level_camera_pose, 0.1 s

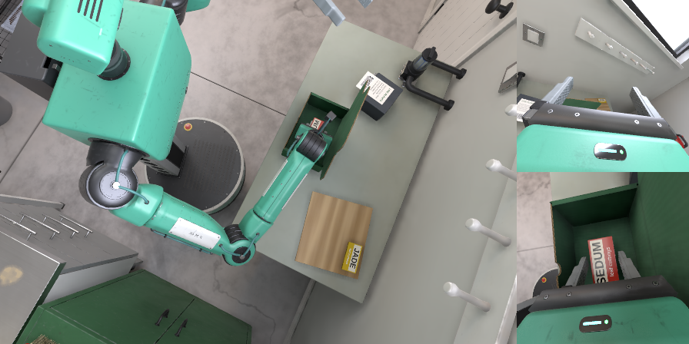R 205 989 337, 25 82 51, 90 0 -43, 58. L 192 521 438, 65 19 -73, -64 -39 -67, 110. Base. Camera 1046, 0 98 19, 100 0 0
R551747334525582551590500457058 L548630359565519427436461433110 B500500500

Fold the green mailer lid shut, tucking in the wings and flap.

R551746334
